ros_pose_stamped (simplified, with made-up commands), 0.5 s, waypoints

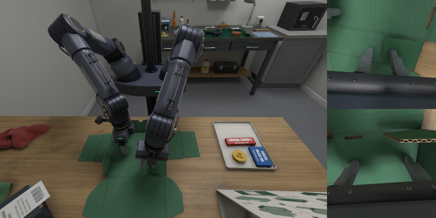R 522 -59 875, 0 0 -100, -100 -7 0, 89. L 629 49 887, 2 -25 -97, -7 97 -25, 33. Base. Camera 916 134 1422, -76 -5 -65, -4 100 -2
right_pose: {position: {x: 0.5219, y: -0.0590, z: 0.8748}, orientation: {x: 0.732, y: -0.681, z: 0.001, w: 0.000}}
right_gripper: {position: 0.0895}
left_pose: {position: {x: 0.6289, y: 0.0495, z: 0.8873}, orientation: {x: -0.035, y: 0.991, z: -0.125, w: 0.008}}
left_gripper: {position: 0.0333}
base: {forward: 0.0000, left: 0.0000, turn_left: 0.000}

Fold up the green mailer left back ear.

right_pose: {position: {x: 0.5223, y: -0.0588, z: 0.8632}, orientation: {x: 0.733, y: -0.681, z: 0.001, w: -0.002}}
left_pose: {position: {x: 0.6259, y: 0.0911, z: 0.9398}, orientation: {x: 0.004, y: 1.000, z: -0.019, w: -0.001}}
left_gripper: {position: 0.0735}
